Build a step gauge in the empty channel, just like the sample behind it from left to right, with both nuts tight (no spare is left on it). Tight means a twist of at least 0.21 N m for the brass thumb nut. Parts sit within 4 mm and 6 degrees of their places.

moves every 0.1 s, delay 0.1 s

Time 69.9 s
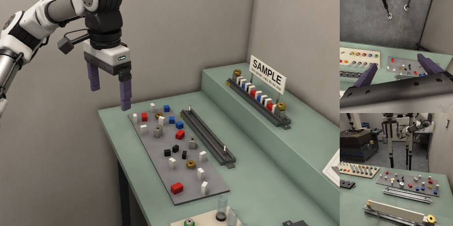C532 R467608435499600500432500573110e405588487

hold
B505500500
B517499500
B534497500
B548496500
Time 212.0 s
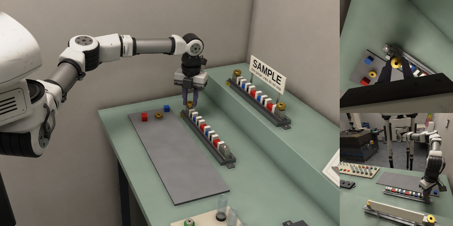C532 R519679548500600500590500457026e436613513

R501501500501560500500
R501501500501560501500
R501501500501559501500
R501501500501559501500
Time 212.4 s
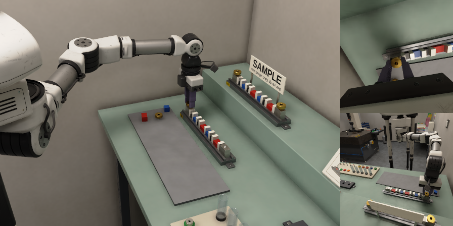C532 R519679548500600500529500404026e436615514

R501501499501560500500
R501501499501560500500
R501501499501560500500
R501501499501560501500
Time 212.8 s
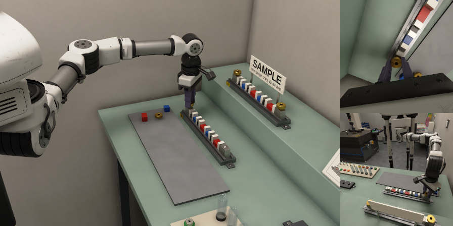C532 R519679548500600500449500414026e436616514

R501501499501560500500
R501500499501560500500
R501500499501560500500
R501500499501560500500
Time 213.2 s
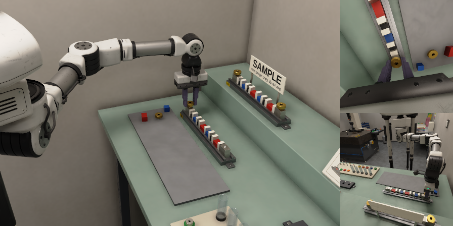C532 R519679548500600500402500481026e436618514

R500500499501560500500
R500500499501560500500
R500500499501556501500
R500500499500536501500
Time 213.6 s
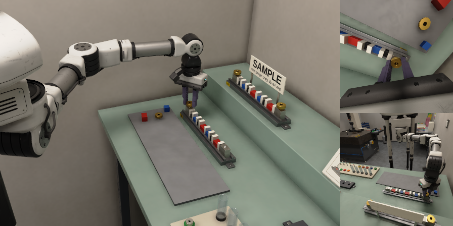C532 R519679548500600500420500560026e435619514

R500500499500515500500
hold
hold
R500500499500499500515
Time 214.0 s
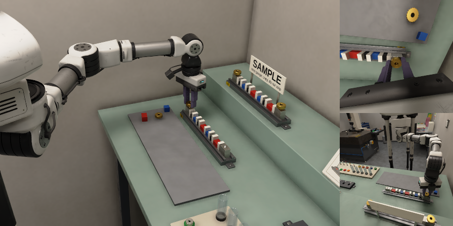C532 R519679548500600500436500576026e435619514

R500500499500499500510
hold
hold
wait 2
R500500501500496500500
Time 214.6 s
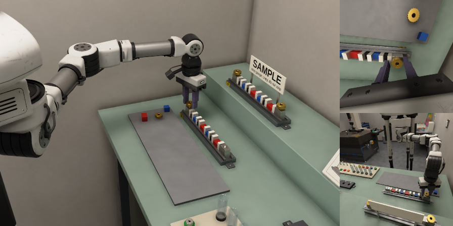C532 R519679548500600500435500576036e435619514

R500500501499476500500
R500500500499453500500
R500500500499440500500
R500500499499438500500
